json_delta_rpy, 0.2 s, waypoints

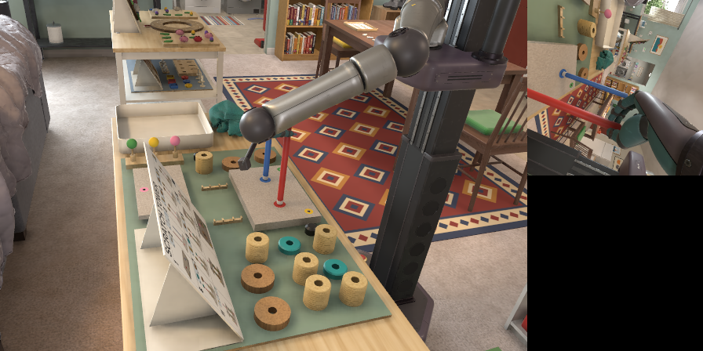R 461 75 276, -86 -28 -42, 31 -95 0, 11, tips 14 33 124, 23 57 124, 6 59 124, -10 40 61, -21 40 55. Base. Camera 881 1063 773, -30 -81 -51, -95 31 8

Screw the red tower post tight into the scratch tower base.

{"arm": {"position": {"x": -0.2, "y": -1.9, "z": 1.2}, "rotation": {"roll": 0.5, "pitch": 0.0, "yaw": -12.0}, "grip": 0.00, "thumb": {"thumb_x": 6.3, "thumb_y": 35.5, "thumb_z": -17.5}, "index": {"index_x": -2.2, "index_y": -14.7, "index_z": -6.6}, "middle": {"middle_x": -1.0, "middle_y": -15.2, "middle_z": -7.7}, "ring": {"ring_x": -0.1, "ring_y": 0.1, "ring_z": -2.2}, "little": {"little_x": 0.0, "little_y": 0.0, "little_z": -1.8}}, "base": {"forward": -0.4, "left": 0.2, "turn_left": 0.0}}
